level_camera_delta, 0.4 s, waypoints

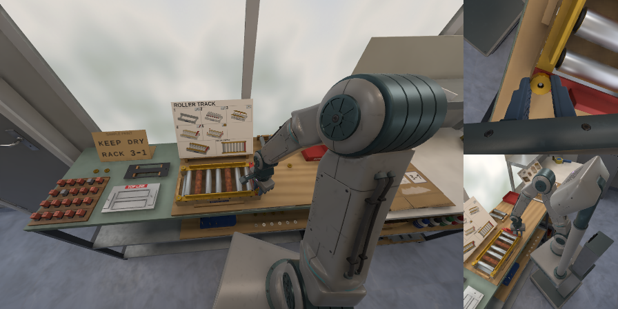R 121 635 352, 0 100 0, -52 0 85, 23. Base. Head 18 48. Camera 732, 0 74 67, 100 0 0

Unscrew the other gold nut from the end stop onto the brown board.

R500500499500392501496 B500500500
